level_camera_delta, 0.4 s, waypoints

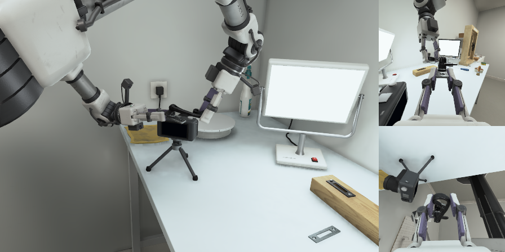R 49 257 796, -43 90 3, 11 9 -99, 36. L -65 270 818, 86 -16 -49, -50 -1 -87, 23. Camera 495, 1 35 94, 100 -3 0

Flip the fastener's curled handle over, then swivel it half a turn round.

R497499527506469489498 L500499500500501499477
